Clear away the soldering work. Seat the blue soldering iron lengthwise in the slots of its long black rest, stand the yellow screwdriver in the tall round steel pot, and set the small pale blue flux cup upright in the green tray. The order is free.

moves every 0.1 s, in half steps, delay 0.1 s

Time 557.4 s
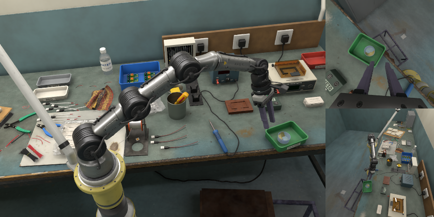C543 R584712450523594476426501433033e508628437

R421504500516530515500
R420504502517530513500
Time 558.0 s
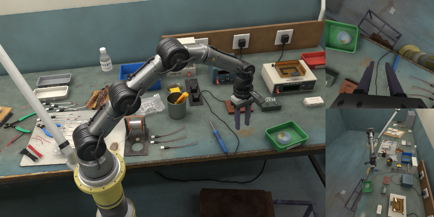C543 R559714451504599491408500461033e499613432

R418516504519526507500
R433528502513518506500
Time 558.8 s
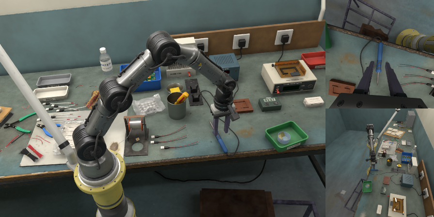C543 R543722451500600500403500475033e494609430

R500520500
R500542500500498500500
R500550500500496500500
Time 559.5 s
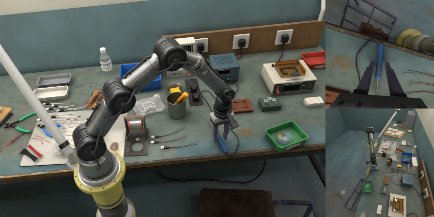C543 R543734451500600500404500473033e499616432

R500508500
R500504500
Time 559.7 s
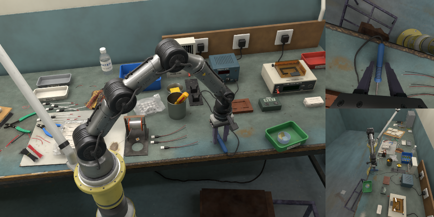C543 R543735451500600500404500473033e500617432

hold
R498500499500500500467
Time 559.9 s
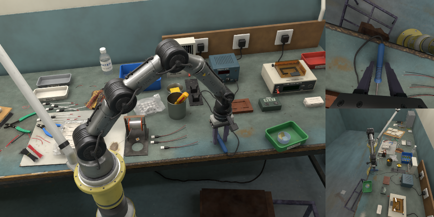C543 R543735451500600500404500473033e500617432

hold
R500500500
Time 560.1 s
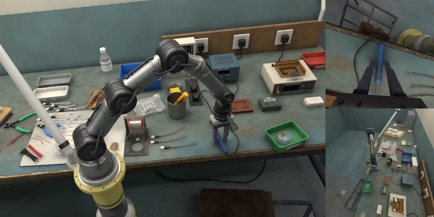C543 R543735451500600500404500473020e500617432

hold
hold
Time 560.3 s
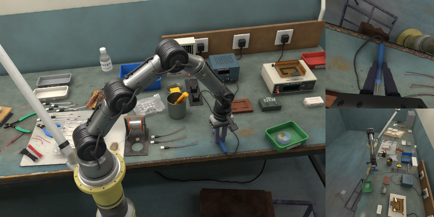C543 R543735451500600500404500473017e500617432

hold
R499470504
R496440513
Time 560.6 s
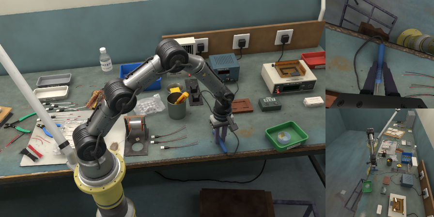C543 R543735451500600500404500473017e499615432

R490426535
R482430557500504500500
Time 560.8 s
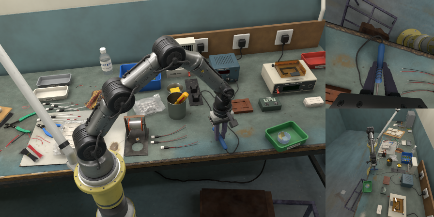C543 R542727453500600500404500473017e495611433

R475450580500506500500
R469476593500508500500
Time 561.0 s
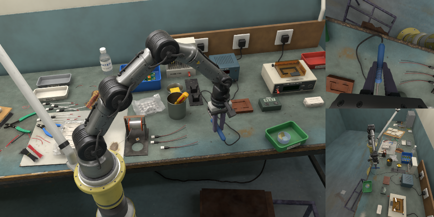C543 R540720460500600500403500475017e491608436

R468494599498510499500
R469500601498510499500
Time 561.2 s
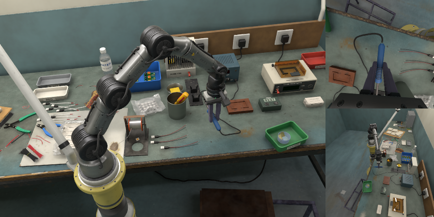C543 R536718471501600499402500478017e488609442

R469502601500510500500
R467502601500510500500
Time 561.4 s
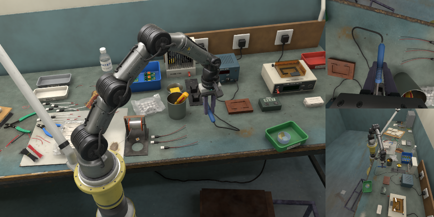C543 R533718482501600498402500482017e487612448

R469502601500510500500
R471502602500510500500
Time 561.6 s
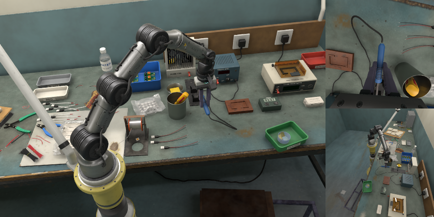C543 R529718493501600498401500486017e485615455

R475504603500510500500
R480504600500508500500
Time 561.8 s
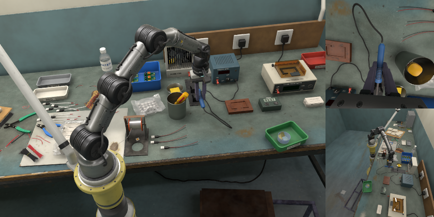C543 R526719504501600497401500489017e483620461

R486504585
R491504566502502501500
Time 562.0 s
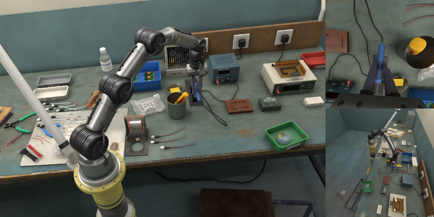C543 R524719515501600497400500492017e482626467

R495502540
R498502520
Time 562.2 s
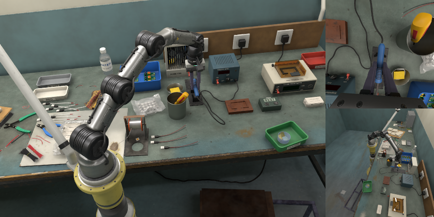C543 R523720521500600497400500493017e482629469

hold
hold
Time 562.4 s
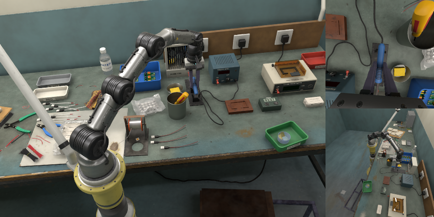C543 R523720523500600497400500493017e482630470

hold
hold
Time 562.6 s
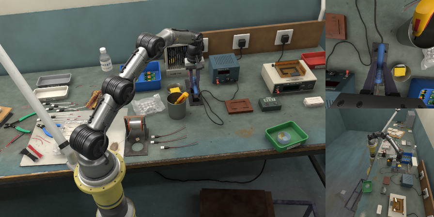C543 R523720523500600498400500493017e482630470

R500518500
R500536500
R501538498
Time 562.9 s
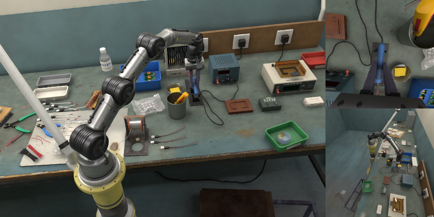C543 R523723523500600497400500493017e483632471

R500526500
R500518500
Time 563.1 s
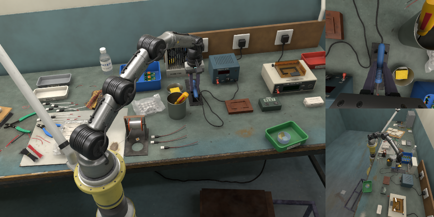C543 R523726523500600498400500493017e483633471

R500512500500500500515
hold
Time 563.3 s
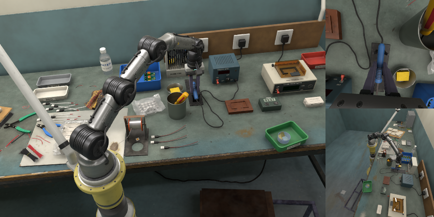C543 R523728523500600498400500493019e483634471

hold
hold
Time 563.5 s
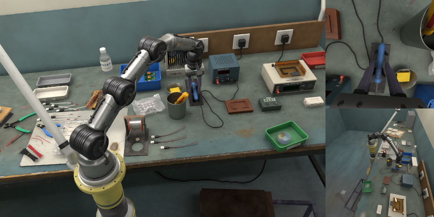C543 R523728523500600498400500493032e483634471

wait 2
R500472500
R500444500
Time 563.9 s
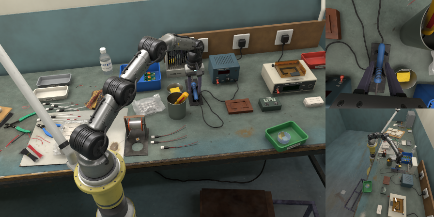C543 R523728523500600497400500493032e483633471

R499420502
R499408502500500500540
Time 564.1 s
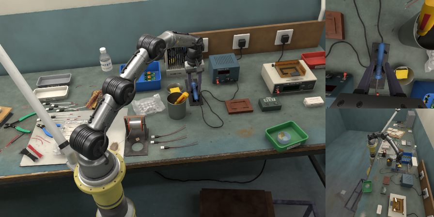C543 R523720523500600498400500493032e482629469

R499400502500500500540
R500406500498500501540
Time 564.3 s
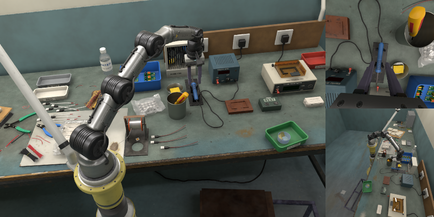C543 R523709523501600498400501493046e480625468

R500424500499500502527
R500444500500500500500
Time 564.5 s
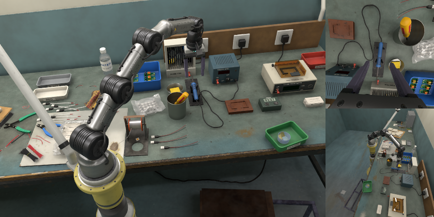C543 R523700523500600497400500493074e480623467

R500466500
R500486500
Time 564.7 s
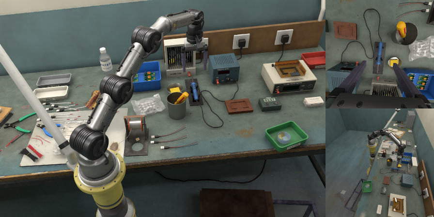C543 R523694523500600498400500493080e479622466

R500496500
hold
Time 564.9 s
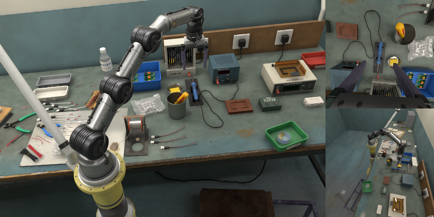C543 R523693523500600497400500493080e479622466

hold
hold
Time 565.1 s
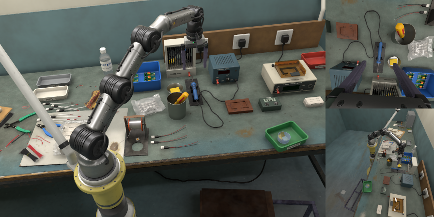C543 R523693523500600497400500493080e479622466

hold
hold
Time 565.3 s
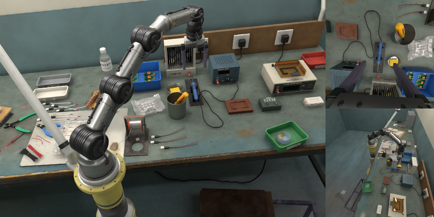C543 R523693523500600497400500493080e479622466

hold
hold
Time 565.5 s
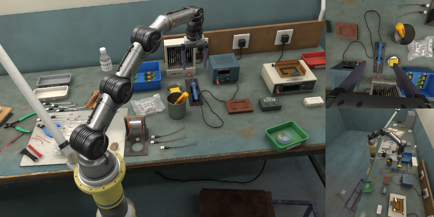C543 R523693523500600497400500493080e479622466

hold
hold
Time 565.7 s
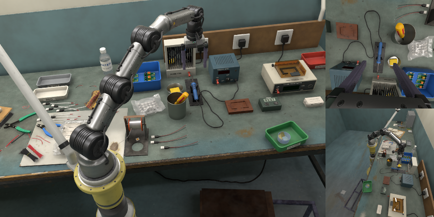C543 R523693523500600497400500493080e479622466

done
